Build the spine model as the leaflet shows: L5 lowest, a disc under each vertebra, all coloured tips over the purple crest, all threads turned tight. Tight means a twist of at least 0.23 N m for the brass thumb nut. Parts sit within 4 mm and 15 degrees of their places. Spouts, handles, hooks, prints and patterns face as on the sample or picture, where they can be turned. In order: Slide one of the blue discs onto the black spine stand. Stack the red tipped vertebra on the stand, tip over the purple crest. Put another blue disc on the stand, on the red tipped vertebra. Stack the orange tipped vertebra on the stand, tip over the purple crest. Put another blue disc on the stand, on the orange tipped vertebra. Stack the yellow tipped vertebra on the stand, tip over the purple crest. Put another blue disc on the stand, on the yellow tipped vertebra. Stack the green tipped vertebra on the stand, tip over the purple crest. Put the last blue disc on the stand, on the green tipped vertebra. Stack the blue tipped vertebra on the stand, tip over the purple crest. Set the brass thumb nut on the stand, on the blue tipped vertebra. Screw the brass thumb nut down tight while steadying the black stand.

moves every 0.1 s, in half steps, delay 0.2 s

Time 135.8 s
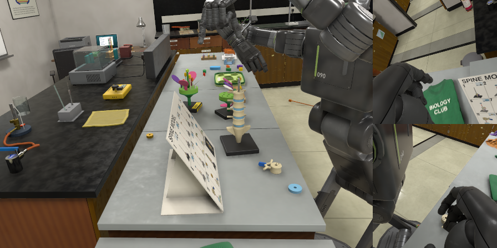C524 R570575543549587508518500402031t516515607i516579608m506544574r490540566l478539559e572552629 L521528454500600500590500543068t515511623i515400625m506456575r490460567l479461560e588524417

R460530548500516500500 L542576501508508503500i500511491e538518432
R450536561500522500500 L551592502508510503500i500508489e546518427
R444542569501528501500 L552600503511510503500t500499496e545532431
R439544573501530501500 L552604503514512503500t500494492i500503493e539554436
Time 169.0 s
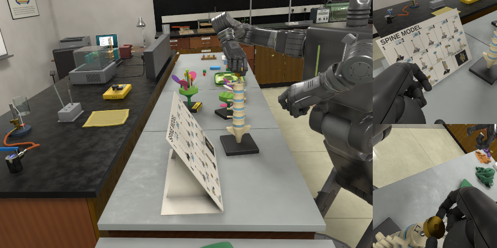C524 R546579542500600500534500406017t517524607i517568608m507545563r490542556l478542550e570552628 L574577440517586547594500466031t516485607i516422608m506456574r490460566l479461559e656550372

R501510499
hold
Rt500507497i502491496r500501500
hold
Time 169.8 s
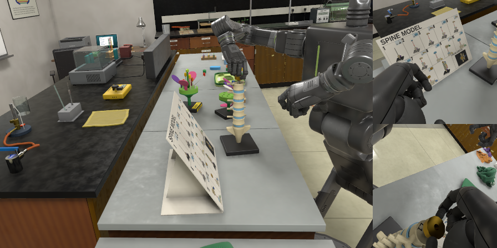C524 R546582542500600500534500406017t517524607i518568608m507545563r490543556l478542550e571552629 L574577440517586547594500466031t516485607i516422608m506456574r490460566l479461559e656550372

hold
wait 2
R500504497
R500508497
R500510497
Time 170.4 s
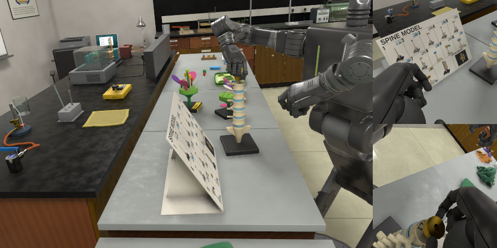C524 R546582542500600500534500406017t517524607i518568608m507545563r490543556l478542550e571552629 L574577440517586547594500466031t516485607i516422608m506456574r490460566l479461559e656550372

R500508497
R500504497 L500500497
hold
hold
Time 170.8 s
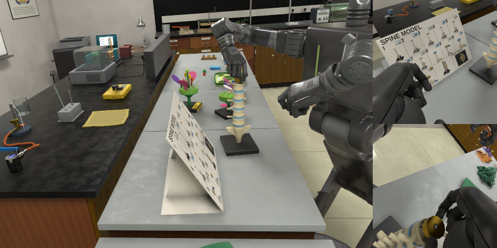C524 R546584542500600500534500406017t517524606i518568607m507545563r490543556l478542550e571552629 L574577441517586547594500466031t516485607i516422608m506456574r490460566l479461559e656550372

R500502497500520500500t500509497i501489496
R499500499500540500500
R499500499500556500500t501510497
R499500499501560499500
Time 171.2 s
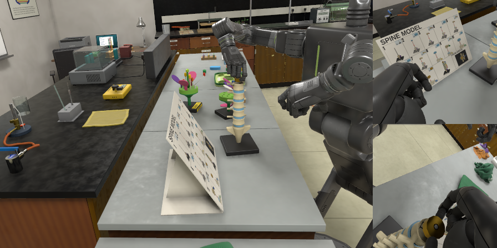C524 R546584542500600500522500402017t516524606i517568608m507545563r490543556l478542550e574552630 L574578441517586547594500466031t516485607i516422608m506456574r490460566l479461559e656551372

R499500499500552500500
R499502499500540500500
R499502499500522500500
hold
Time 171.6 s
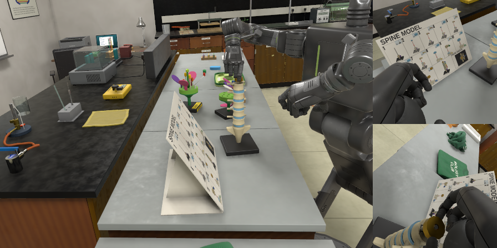C524 R546584543500600500487500401017t516524607i517567608m507545563r490543556l478542550e582552633 L574577441517586547594500466031t516485607i516422608m506456574r490460566l479461559e656550372

hold
R497500497t501508498i501491497
Rt500503499i500497499
R497498497t500499500i500501500
R497494497t500498500
R493484498t500498500i500502500
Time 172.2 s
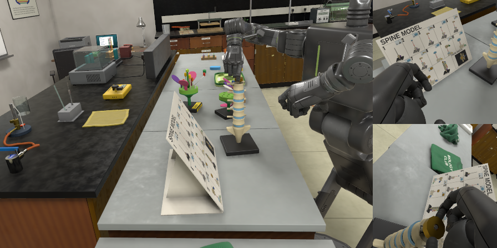C524 R546584543500600500483500401017t516524607i517568608m507545563r490543556l478542550e582552633 L574577440517586547594500466031t516485607i516422608m506456574r490460566l479461559e656551372

R483472499t499498500i499502500
R463464499501500499500t499495500i499506500m500500502r500499501l500499501
R452462495499500493500t499493501i499509500m500499505r500500503l501497503
R479472481497496473500t499495500m500500506r500499504l500499504
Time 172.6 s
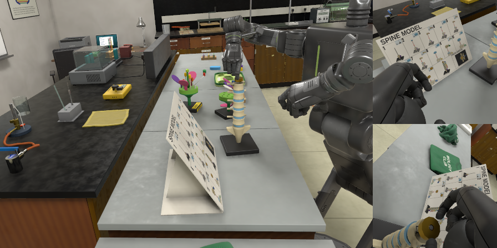C524 R544580543500600500483500401021t516521607i517570608m507545563r490543556l478542550e579552632 L574578440517586547594500466031t516485607i516422608m506456574r490460566l479461559e656550372

R521486467495492453500t500498500m500500506r500498507l500499503
R545496461494490443500m500500505l501499505
R547498465492490445500t501500500m500499504r500499505l501499504
R541498473494492456500m500499503r500500502l501500504
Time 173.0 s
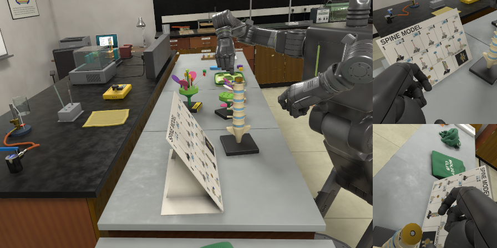C524 R543575538523597498487501401031t515515607i516579608m507544570r490541562l478540555e568551627 L574578440517586547594500466031t516485607i516422608m506456574r490460566l479461559e656550372

R530498480495496469500r500500501
R519498488498498483500r500500501
hold
hold
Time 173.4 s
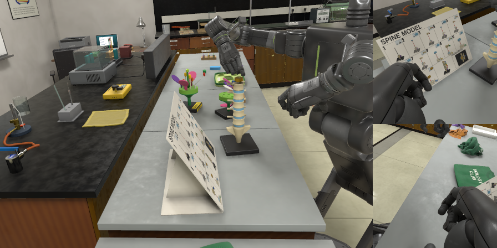C524 R552575533549587496492500400030t516515607i516579608m507543574r490540565l479539559e564552625 L574578440517586547594500466031t516485607i516422608m506456574r490460566l479461559e656550372

hold
B500500496
B500500486
B500500472
B500500458
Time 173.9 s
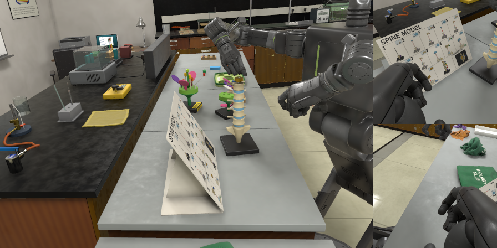C524 R552575534550586496491500400030t516515607i516579608m507543574r490540566l479539560e566552626 L573578441517586547594500466031t516485607i516422608m506456574r490460566l479461559e654550372

B500499446
B500499436
R500500500 B500500430
B500500427
